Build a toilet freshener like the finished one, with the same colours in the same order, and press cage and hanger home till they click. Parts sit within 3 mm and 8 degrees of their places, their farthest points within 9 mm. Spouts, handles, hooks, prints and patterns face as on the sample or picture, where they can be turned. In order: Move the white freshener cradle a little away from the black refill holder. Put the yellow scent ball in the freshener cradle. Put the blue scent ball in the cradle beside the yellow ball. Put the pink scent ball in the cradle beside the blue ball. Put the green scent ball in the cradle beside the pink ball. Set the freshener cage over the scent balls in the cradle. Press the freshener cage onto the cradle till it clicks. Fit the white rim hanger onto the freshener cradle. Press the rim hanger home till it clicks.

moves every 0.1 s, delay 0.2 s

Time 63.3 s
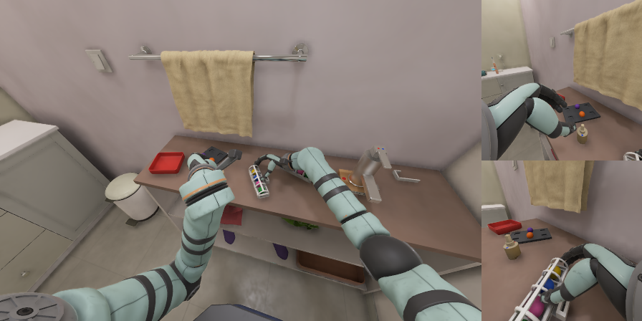C545 R513622354432571482475501597063t514502605i518578605m503577605e569594269 L476582329525570567586516451030t512482604i518440605m503440605e458621267

hold
hold
hold
hold
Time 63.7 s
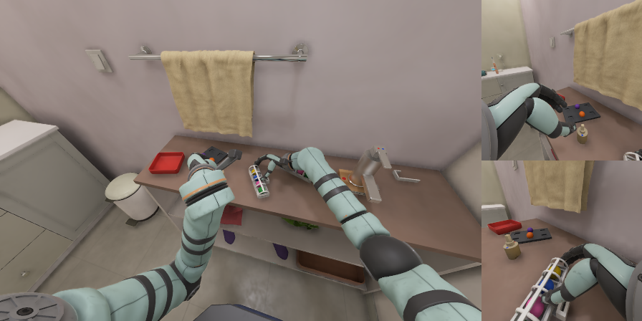C545 R513622354432571482476501597063t512502605i518578605m503578605e569594269 L476582329525570567586516451030t512482604i518440605m503440605e458621267

Rt500514500
hold
hold
hold
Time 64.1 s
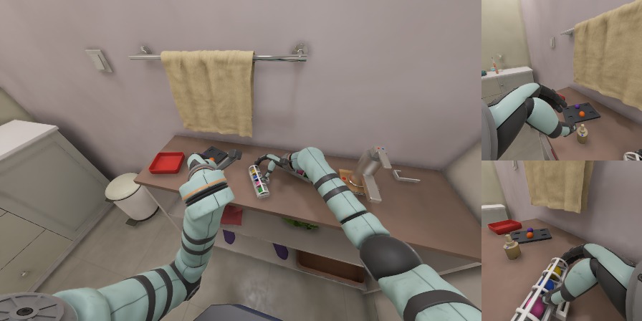C545 R513622354432571482476501597063t512502605i518578606m503578605e569594269 L476582329525570567586516451030t512482604i518440605m503440605e458621267

hold
Rt500509500i500494500m500497500
Rt500501500i500499500m500499500
Rt500499500i500501500m500501500
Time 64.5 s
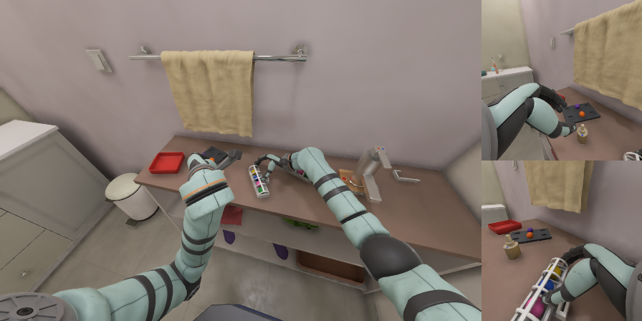C545 R513622354432571482476501597063t512502605i518577606m503578605e569594269 L476582329525570567586516451030t512482604i518440605m503440605e458621267

Rt500499500i500502500m500502500
Rt500498500i500502500m500502500
Rt500498500i500503500m500503500
Rt500498500
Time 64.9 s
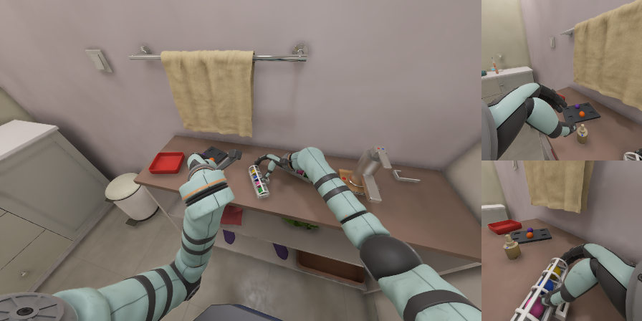C545 R513622354432571482475501597066t512500604i518579605m504579605e569594269 L476582329525570567586516451030t512482604i518440605m503440605e458621267

Rt499498500
hold
hold
R501497499
